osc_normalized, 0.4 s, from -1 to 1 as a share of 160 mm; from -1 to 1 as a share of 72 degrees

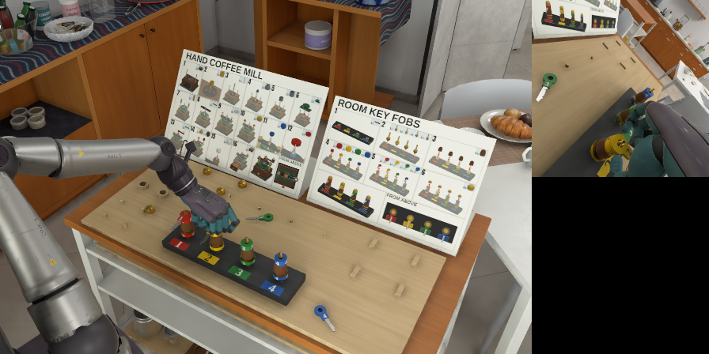R 456 113 920, -4 -1 -100, 44 -90 -1, 21, tips 17 22 106, 17 72 108, 6 44 73, -10 41 64, -22 39 59. Base. Camera -104 -610 1783, 56 55 -61, 69 -72 -1

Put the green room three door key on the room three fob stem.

[0.207, 0.006, 0.148, 0.008, 0.000, 0.146, 0.57, 0.000, 0.000, 0.000, 0.000, 0.000, 0.000, 0.000, -0.002, 0.006, 0.000, 0.000, 0.000, 0.000, 0.000, 0.000, 0.000, 0.000, 0.000]
